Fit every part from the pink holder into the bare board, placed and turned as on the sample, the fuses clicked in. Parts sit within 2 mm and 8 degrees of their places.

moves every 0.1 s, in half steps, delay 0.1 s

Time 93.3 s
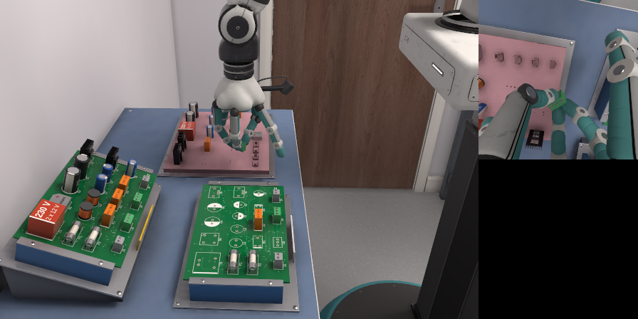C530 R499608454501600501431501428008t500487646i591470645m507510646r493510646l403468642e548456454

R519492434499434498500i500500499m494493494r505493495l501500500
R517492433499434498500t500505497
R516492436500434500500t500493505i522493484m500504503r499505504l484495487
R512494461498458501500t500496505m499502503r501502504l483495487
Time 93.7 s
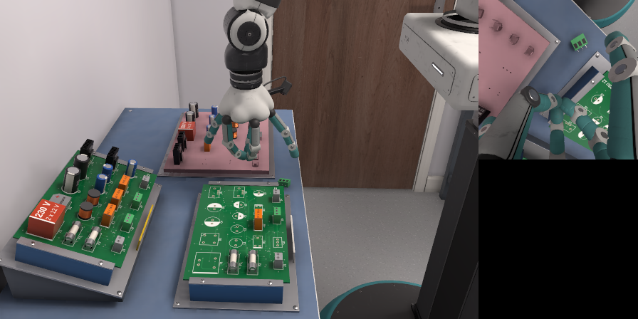C530 R503607439501600502475502403000t500494642i590470645m506505644r494505643l404469642e550454446

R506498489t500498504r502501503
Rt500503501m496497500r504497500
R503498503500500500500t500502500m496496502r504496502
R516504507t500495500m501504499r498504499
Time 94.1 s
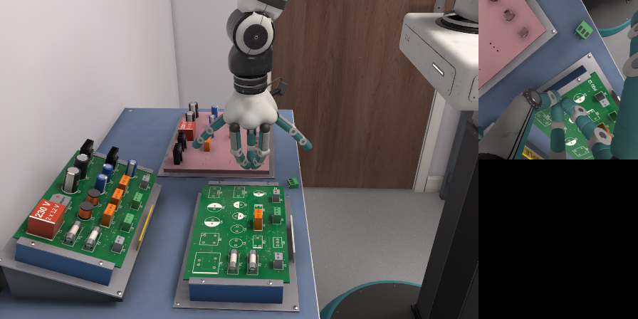C530 R504606434501600501493501400002t500492647i612463629m507507648r493507648l388464630e551454443

R533512513t500491500m504508499r496508499
R549520521498500501500t500488500m507512499r494510497
R558522527t500488500m507511499r493511499
R563524529498498501500t500490500m506509499r494509499
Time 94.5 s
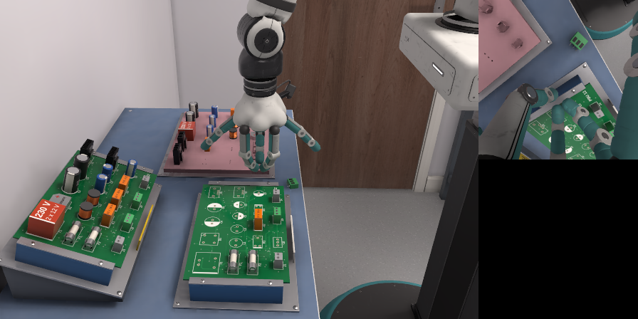C530 R510609436501600501494501400015t500484647i612463629m509512647r491512647l388464630e551454444

R562524527r496506500
R554522524m502503500
R544518519
R529510512
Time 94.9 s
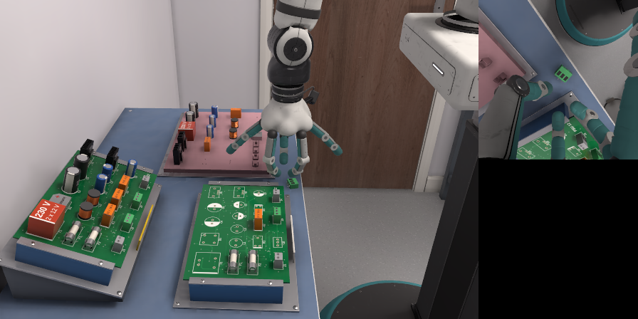C530 R522614442500600500495500400035t500474647i612463629m515521646r485520646l388464629e551454446

R513504506
R503500503
hold
hold
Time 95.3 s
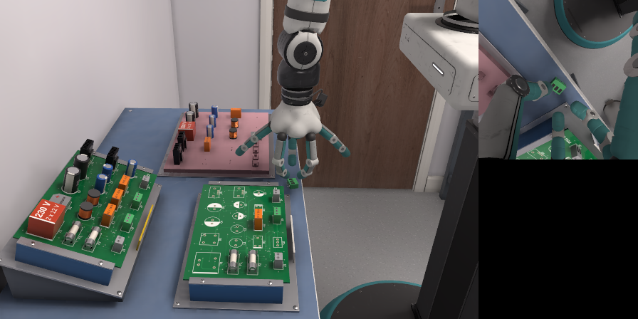C530 R526616443501600500495500400036t500474647i612463629m515521646r485521646l388464629e550454447

R503500503499488503500
R506506504499472503500
R509510505500464500500
R509512505500464500500
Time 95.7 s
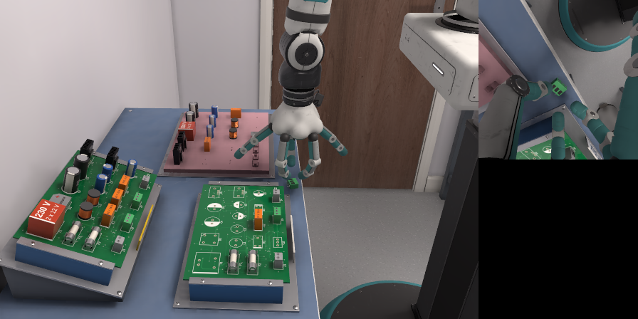C530 R527617444500600500512500401036t500474647i612463629m515521646r485521646l388464629e549455447

R509512507500464500500
R511512506500464500500
R509512505500464500500
R509512505500464500500
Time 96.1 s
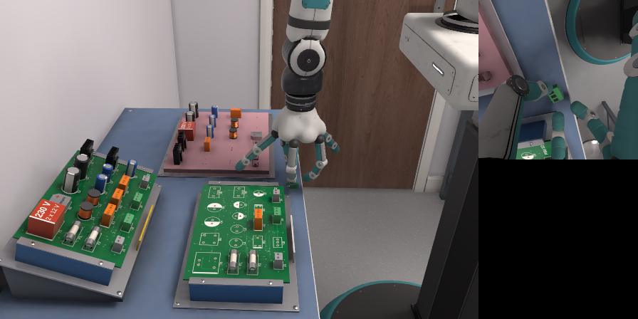C530 R528620445500600500539500408036t500474647i612463629m515521646r485521646l388464629e546458447

R507514506500474500500
R505516502
R503514501
R501512502
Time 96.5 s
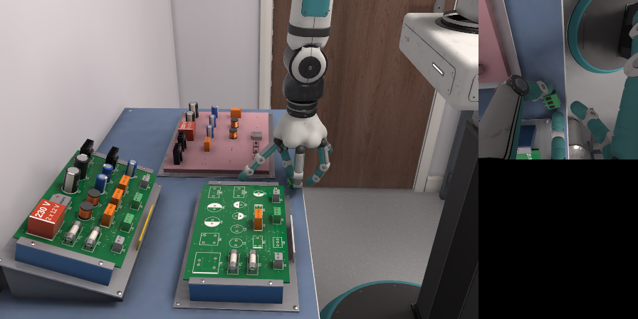C530 R529624445500600500549500413036t500474647i612463629m515521646r485521646l388464629e544460447

R501508502
R501504502
R503502501
hold
hold
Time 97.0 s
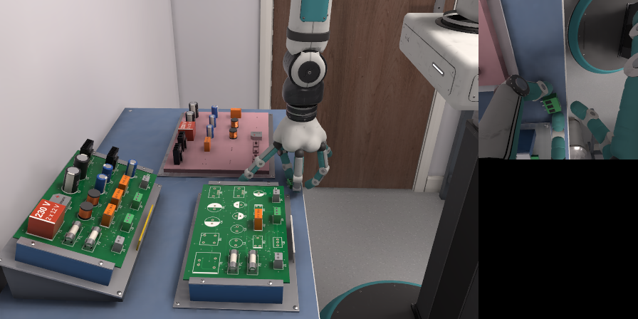C530 R529625445500600500549500413035t500474646i612463629m515521646r485521646l388464629e543462447

R503500501
R503498501
Rt500503500m498498500r502498500
Rt500505500m497496500r503496500
hold
Rt500505500m497496500r503496500
